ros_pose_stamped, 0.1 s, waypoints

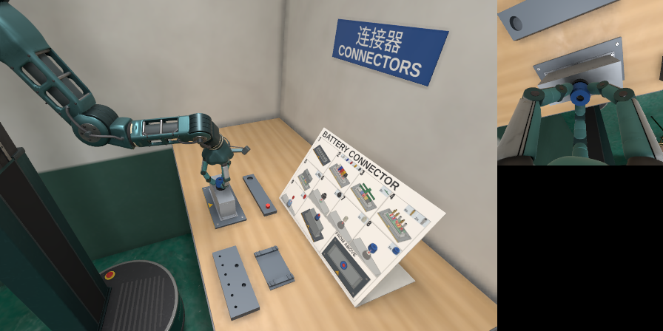R 521 -7 905, -1 1 -100, -64 -77 0, 26, tips 0 -22 152, 19 11 152, -18 10 152. Base. Camera 483 -696 1432, 16 81 -56, 98 -21 -2
pose: {position: {x: 0.5209, y: -0.0075, z: 0.9052}, orientation: {x: -0.941, y: 0.338, z: 0.007, w: 0.002}}
gripper: {position: 0.0264}
thumb: {thumb_x: 0.0000, thumb_y: -0.0216, thumb_z: 0.1521}
index: {index_x: 0.0191, index_y: 0.0110, index_z: 0.1523}
middle: {middle_x: -0.0181, middle_y: 0.0104, middle_z: 0.1520}
base: {forward: 0.0000, left: 0.0000, turn_left: 0.000}

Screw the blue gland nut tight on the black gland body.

pose: {position: {x: 0.5219, y: -0.0082, z: 0.9061}, orientation: {x: -0.901, y: 0.435, z: -0.001, w: 0.000}}
gripper: {position: 0.0110}
thumb: {thumb_x: 0.0000, thumb_y: -0.0036, thumb_z: 0.1431}
index: {index_x: -0.0029, index_y: -0.0030, index_z: 0.1383}
middle: {middle_x: 0.0009, middle_y: -0.0006, middle_z: 0.1410}
base: {forward: 0.0001, left: 0.0000, turn_left: 0.000}
